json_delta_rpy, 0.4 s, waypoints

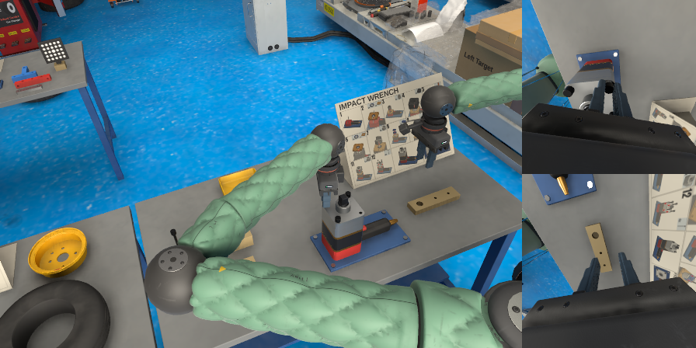R 612 -195 171, 0 0 -100, 98 -19 0, 34. L 641 163 189, 0 0 -100, 86 -51 0, 15. Camera 3 675 1035, 66 -33 -67, -52 -85 -9

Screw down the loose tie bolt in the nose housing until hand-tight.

{"right": {"position": {"x": -0.1, "y": 0.3, "z": -0.1}, "rotation": {"roll": -0.1, "pitch": 0.0, "yaw": 0.0}}, "left": {"position": {"x": -1.4, "y": 0.3, "z": -0.5}, "rotation": {"roll": 0.0, "pitch": 0.0, "yaw": -51.8}, "grip": 0.06}}
